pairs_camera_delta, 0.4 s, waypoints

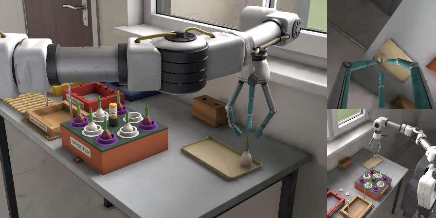R 229 59 1153, 0 92 38, -74 -26 62, 39, tips 0 -26 199, 23 13 199, -23 13 200. Base. Camera 605, 0 -92 -38

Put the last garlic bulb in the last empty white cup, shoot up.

position x=+1 y=+29 z=+12 rotation rx=+0.0 ry=+0.2 rz=+0.0 grip=+1 thumb thumb_x=+0 thumb_y=+0 thumb_z=+0 index index_x=+0 index_y=+0 index_z=+0 middle middle_x=+0 middle_y=+0 middle_z=+0 | base forward=+0 left=+0 turn_left=+0.0
